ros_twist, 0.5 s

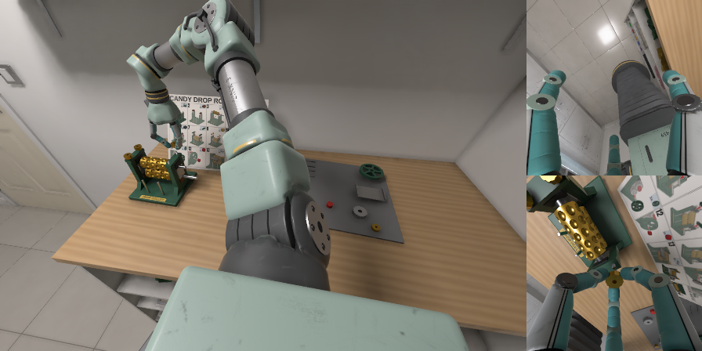R 441 -611 193, 0 1 -100, -87 -49 0, 21, tips 0 -18 145, 16 9 146, -17 9 146. L 452 11 433, 0 0 -100, 0 -100 0, 142, tips 0 82 147, 71 -41 147, -71 -41 147. Base. Head -80 42. Camera 41 -86 580, 13 -73 -67, -98 -18 0

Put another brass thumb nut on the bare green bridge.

right_twist: {linear: {x: 0.004, y: 0.000, z: -0.025}, angular: {x: 0.00, y: 0.00, z: 0.00}}
right_gripper: {position: 0.006}
right_thumb: {thumb_x: 0.000, thumb_y: 0.000, thumb_z: 0.000}
right_index: {index_x: -0.002, index_y: -0.002, index_z: 0.000}
right_middle: {middle_x: 0.000, middle_y: 0.000, middle_z: 0.000}
left_twist: {linear: {x: 0.001, y: -0.001, z: 0.000}, angular: {x: 0.00, y: 0.00, z: 0.00}}
left_gripper: {position: 0.142}
left_thumb: {thumb_x: 0.000, thumb_y: 0.000, thumb_z: 0.000}
left_index: {index_x: 0.000, index_y: 0.000, index_z: 0.000}
left_middle: {middle_x: 0.000, middle_y: 0.000, middle_z: 0.000}
cmd_vel: {linear: {x: 0.000, y: 0.000}, angular: {z: 0.000}}
head: {pan: 0.00, tilt: 0.00}
